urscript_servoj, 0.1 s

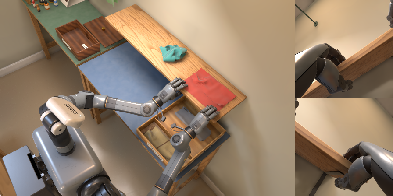R joints 22 19 -20 85 -96 -23 117, 723 -117 1184, 96 6 -28, 28 1 96, 41, tips 17 18 124, 26 76 125, 6 76 124, -15 75 121. L joints 33 32 -46 89 -72 -50 109, 699 76 1183, 96 1 -28, -28 -1 -96, 41, tips 17 -18 123, 26 -76 125, 6 -76 125, -15 -75 121. Torso joints 760. Base. Camera 42 -456 2259, 36 44 -82, 82 -57 5
servoj([0.3908, 0.3337, -0.3444, 1.4898, -1.6781, -0.3983, 2.0363]) # right
rq_move(146) # right
set_thumb([0.017, 0.018, 0.124]) # right
set_index([0.026, 0.076, 0.125]) # right
set_middle([0.006, 0.076, 0.124]) # right
set_ring([-0.015, 0.075, 0.121]) # right
servoj([0.5761, 0.5597, -0.8011, 1.5523, -1.2600, -0.8804, 1.9008]) # left
rq_move(146) # left
set_thumb([0.017, -0.018, 0.123]) # left
set_index([0.026, -0.076, 0.125]) # left
set_middle([0.006, -0.076, 0.125]) # left
set_ring([-0.015, -0.075, 0.121]) # left
set_torso([0.760])
set_base([0.000, 0.000, 0.0000])

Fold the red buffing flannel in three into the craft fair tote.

servoj([0.3921, 0.3345, -0.3451, 1.4868, -1.6789, -0.3986, 2.0387]) # right
rq_move(149) # right
set_thumb([0.017, 0.019, 0.124]) # right
set_index([0.026, 0.075, 0.124]) # right
servoj([0.5757, 0.5591, -0.8015, 1.5522, -1.2579, -0.8799, 1.8987]) # left
rq_move(151) # left
set_thumb([0.017, -0.018, 0.124]) # left
set_index([0.026, -0.074, 0.124]) # left
set_middle([0.006, -0.074, 0.125]) # left
set_base([0.000, 0.000, 0.0003])
